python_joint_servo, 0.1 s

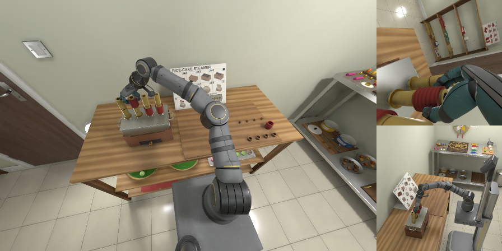R joints 11 68 98 60 -60 67 -53, 546 318 295, 37 6 -93, -14 99 1, 36, tips 13 14 104, 20 62 106, 5 63 105. Torso joints 565. Base. Camera 14 144 711, 61 -13 -79, -20 -98 0
arm.servo_j([0.194, 1.180, 1.708, 1.047, -1.041, 1.168, -0.927])
arm.gripper.move(0.036)
arm.move_thumb(0.013, 0.014, 0.104)
arm.move_index(0.020, 0.062, 0.106)
arm.move_middle(0.005, 0.063, 0.105)
torso.move(0.565)
base.move(0.000, 0.000, 0.000)

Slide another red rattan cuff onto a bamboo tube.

arm.servo_j([0.261, 1.256, 1.679, 1.189, -1.088, 1.060, -0.900])
arm.gripper.move(0.021)
arm.move_thumb(0.013, 0.021, 0.104)
arm.move_index(0.019, 0.060, 0.105)
arm.move_middle(0.005, 0.059, 0.104)
